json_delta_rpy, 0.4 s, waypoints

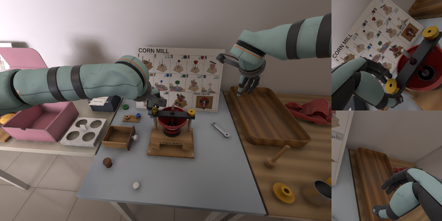R 600 -277 202, 0 0 -100, 54 -84 0, 34, tips 13 16 104, 20 63 105, 5 63 105. L 536 48 174, 1 1 -100, -97 26 -1, 37, tips 16 -14 105, 21 -64 106, 4 -64 105. Base. Camera 180 1 502, 73 1 -68, 1 -100 0

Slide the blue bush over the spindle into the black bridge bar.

{"right": {"position": {"x": 0.0, "y": 0.2, "z": 0.1}, "thumb": {"thumb_x": 0.0, "thumb_y": 0.6, "thumb_z": 0.0}, "index": {"index_x": -0.6, "index_y": -0.5, "index_z": 0.0}, "middle": {"middle_x": 0.0, "middle_y": 0.1, "middle_z": 0.0}}, "left": {"position": {"x": -0.3, "y": -0.4, "z": 1.6}, "thumb": {"thumb_x": -2.4, "thumb_y": 0.2, "thumb_z": 0.0}, "index": {"index_x": -0.1, "index_y": -0.9, "index_z": 0.0}, "middle": {"middle_x": 0.2, "middle_y": -1.9, "middle_z": -0.1}}, "base": {"forward": 0.0, "left": 0.1, "turn_left": 0.0}}
